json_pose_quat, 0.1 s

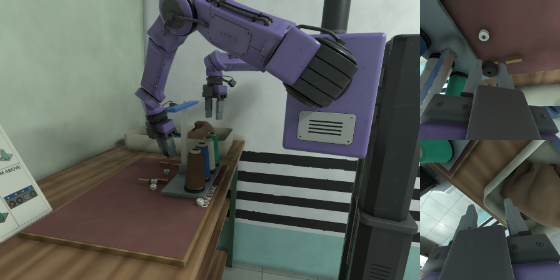R 454 -239 186, 0 0 -100, 91 -41 0, 50. L 521 2 83, -12 -32 -94, 94 -34 0, 28. Base. Camera 62 762 341, 37 -90 -23, -92 -38 3
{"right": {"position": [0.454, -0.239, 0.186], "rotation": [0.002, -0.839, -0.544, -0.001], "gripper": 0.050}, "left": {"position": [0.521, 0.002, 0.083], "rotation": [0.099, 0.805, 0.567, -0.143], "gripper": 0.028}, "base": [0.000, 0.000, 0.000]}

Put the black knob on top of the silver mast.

{"left": {"position": [0.523, 0.019, 0.148], "rotation": [0.099, 0.805, 0.567, -0.144], "gripper": 0.000}}
